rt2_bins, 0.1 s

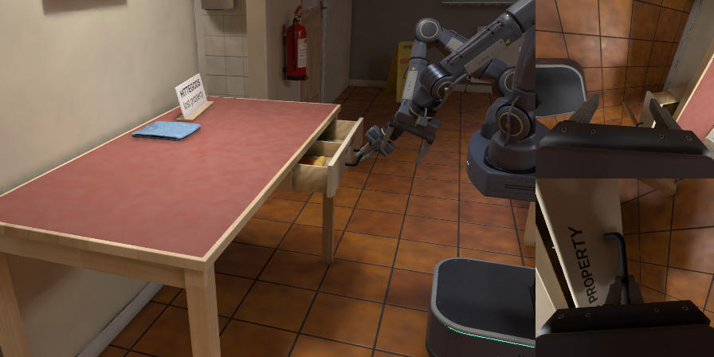R 548 -91 699, 70 0 -71, -71 0 -70, 12. L 366 356 890, 34 -18 -92, 94 0 34, 90. Base. Camera 261 1709 1364, 32 -87 -38, -94 -34 -2

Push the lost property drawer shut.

0 135 128 128 128 126 128 255 128 128 128 128 128 128 45 128 128 128
